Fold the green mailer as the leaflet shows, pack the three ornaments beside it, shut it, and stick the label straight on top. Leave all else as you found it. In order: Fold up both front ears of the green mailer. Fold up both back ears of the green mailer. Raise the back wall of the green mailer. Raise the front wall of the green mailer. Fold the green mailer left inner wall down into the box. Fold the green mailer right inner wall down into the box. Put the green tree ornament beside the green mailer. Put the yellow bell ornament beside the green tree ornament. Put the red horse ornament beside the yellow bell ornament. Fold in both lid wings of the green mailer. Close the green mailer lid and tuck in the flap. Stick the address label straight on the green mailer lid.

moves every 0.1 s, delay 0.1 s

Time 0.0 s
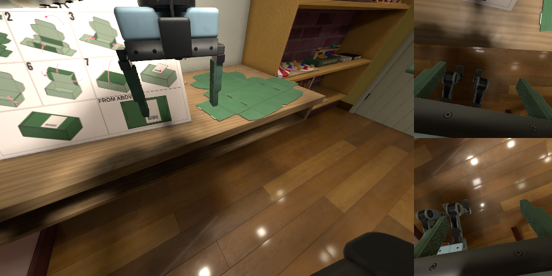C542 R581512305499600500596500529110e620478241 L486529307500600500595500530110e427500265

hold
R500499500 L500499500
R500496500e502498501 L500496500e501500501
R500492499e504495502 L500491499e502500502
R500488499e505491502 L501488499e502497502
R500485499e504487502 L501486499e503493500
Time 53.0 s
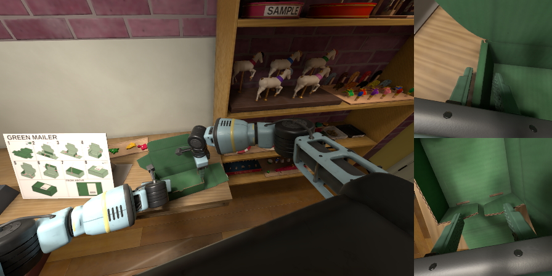C542 R490641353499600501471499596063e560565328 L436650342465571561593520530032e395588267

hold
hold
L496502498499498502500
L492503495499497504500
L491508495499497504500
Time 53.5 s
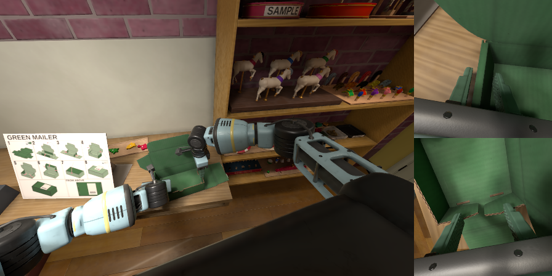C542 R490641353499600501471499596062e560565328 L436650342464571560593521530033e396588267

L489513496
L488519496e500503497
L486524495
L486524495
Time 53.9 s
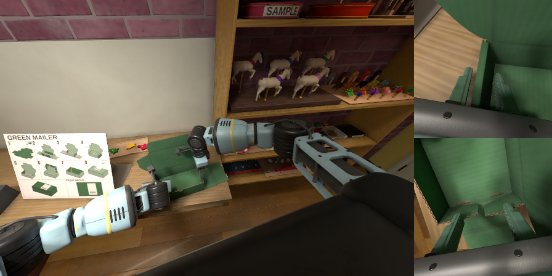C542 R490641354499600501471499596063e559565328 L435650342463570561592522532033e396588267

hold
hold
hold
L490516496
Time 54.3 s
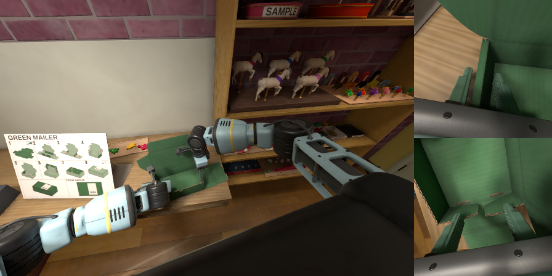C541 R490641354499600501471499596063e559565328 L435651342463570561593521532033e395588267

L494510498497498504500
L498505499
L501500500499498505500
L502499500
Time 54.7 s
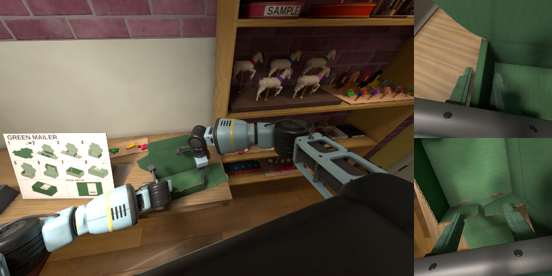C542 R490641353499600500471499596062e560565327 L436650341462572558592523532033e397588267

hold
L500499501
hold
L500501502500500500500
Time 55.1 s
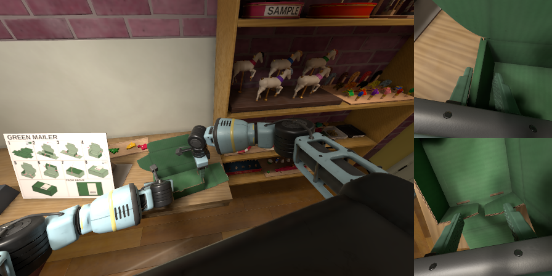C542 R491641353500600501471499596063e560565328 L436649341459570558591526533032e398588268

L500502501500500500468
L500502501
hold
hold
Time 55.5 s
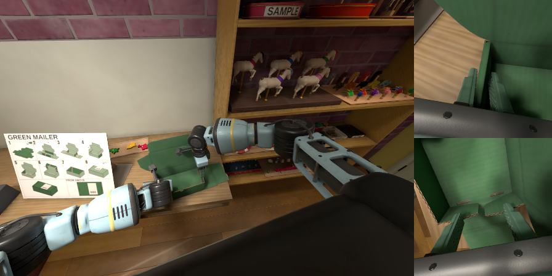C542 R491641354500600501471499596063e560565328 L436649342460570559591525533019e398588268

hold
L502505502499499502500
L502504502499499501500
L501504501500498500500
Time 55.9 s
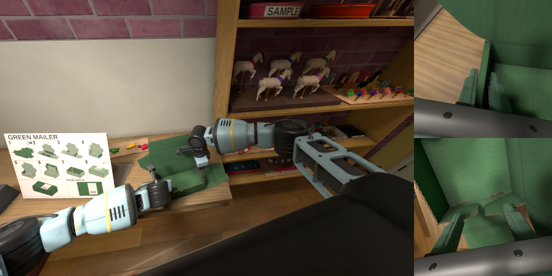C542 R491641354500600501471499596063e560565328 L436649342463571560592521532017e396588267

L501504501500498500500
L500504501500498500500
L500504501500498500500
L499504501500498500500
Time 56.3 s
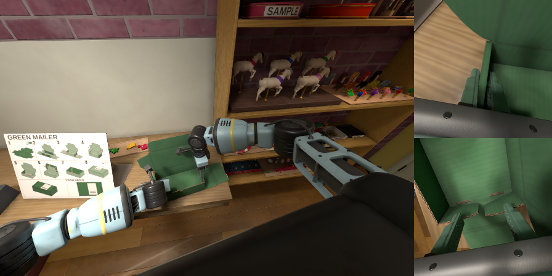C542 R491641353500600501471499596063e560565328 L436648341468572562594514532013e394588265

L499504501500498500500
L499505500500498501500
L498505500
hold
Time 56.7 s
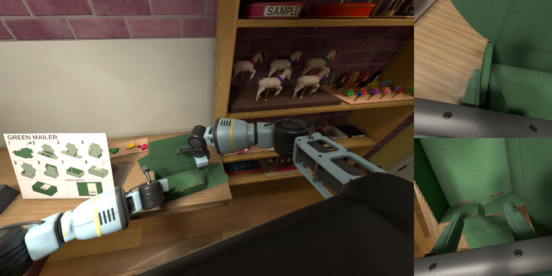C542 R491641353500600501471499596063e560565328 L436648341473573563594508532010e392588263

hold
L498504501498498505522
Le507499507
hold
hold
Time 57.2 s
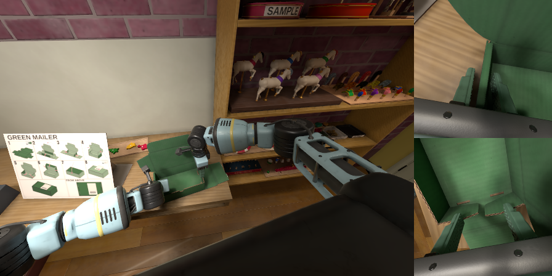C542 R490641353500600501471499596063e560565328 L436649341471573562594510533032e392588264

L498502500499499503500
L494504499498500507500
L491506498496500510500
L490511498497500508500
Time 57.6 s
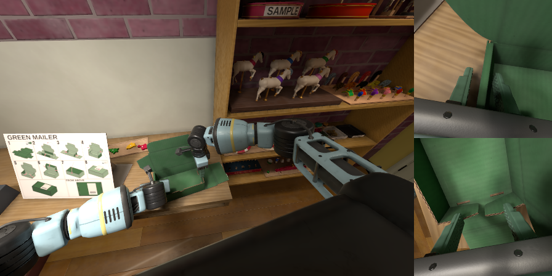C542 R490641353500600500471499596063e560565328 L435649341465571561593517533032e394588265

L489517497498499505500
L486522496
L485526496
L484526496
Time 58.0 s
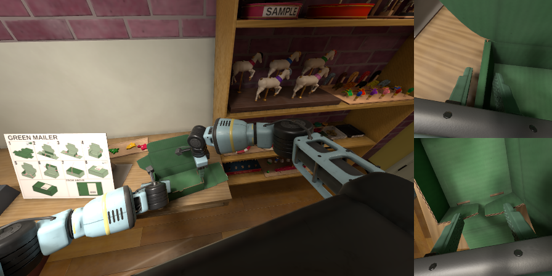C541 R490642354499600500471499596063e559565328 L435650342463570561593521532033e395589266

hold
L484524496497498504500
R498502503500500500500 L498502503500500500500
hold
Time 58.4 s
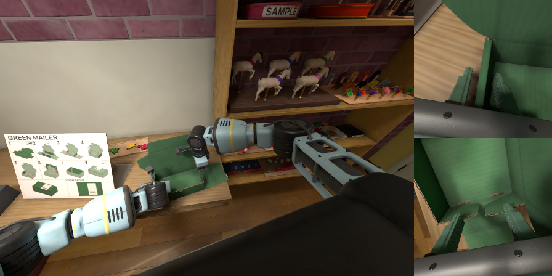C541 R490641354499600500471499596063e559565328 L435650341464572560593520531033e395589266

R498502502500500500500
hold
hold
hold
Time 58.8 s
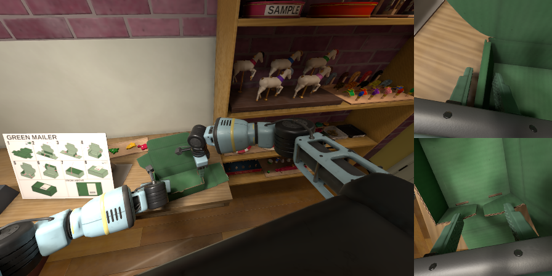C542 R490640353499600501471499596064e560565327 L435649341465571560593520531032e395589265

hold
hold
R503511498498500499500 L500504501499499504500
R506517496 L502503501498499507500
R506518496498500498500 L502504501499499505500
